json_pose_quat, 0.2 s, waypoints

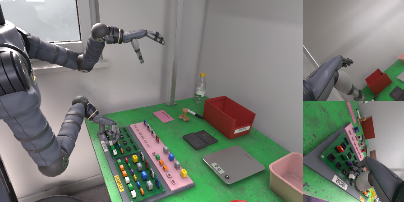R 378 -41 789, -5 -54 -84, 99 -14 3, 10, tips 13 34 124, 23 59 126, 7 60 125, -10 43 56, -22 42 51. L 588 -26 1191, 64 -18 -74, -72 20 -67, 96, tips 15 12 123, 21 -106 124, 4 -106 125, -13 -107 122, -28 -104 102. Base. Camera 164 -823 1421, 42 78 -46, 89 -46 3
{"right": {"position": [0.378, -0.041, 0.789], "rotation": [0.196, 0.725, 0.628, -0.205], "gripper": 0.010, "thumb": [0.013, 0.034, 0.124], "index": [0.023, 0.059, 0.126], "middle": [0.007, 0.060, 0.125], "ring": [-0.010, 0.043, 0.056], "little": [-0.022, 0.042, 0.051]}, "left": {"position": [0.588, -0.026, 1.191], "rotation": [0.215, -0.563, 0.745, -0.286], "gripper": 0.096, "thumb": [0.015, 0.012, 0.123], "index": [0.021, -0.106, 0.124], "middle": [0.004, -0.106, 0.125], "ring": [-0.013, -0.107, 0.122], "little": [-0.028, -0.104, 0.102]}, "base": [0.000, 0.000, 0.000]}

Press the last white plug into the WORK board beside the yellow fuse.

{"right": {"position": [0.384, -0.050, 0.825], "rotation": [0.189, 0.725, 0.628, -0.210], "gripper": 0.017, "thumb": [0.012, 0.032, 0.123], "index": [0.023, 0.063, 0.125], "middle": [0.006, 0.063, 0.124], "little": [-0.021, 0.041, 0.051]}, "left": {"position": [0.587, -0.027, 1.191], "rotation": [0.215, -0.563, 0.746, -0.283]}}
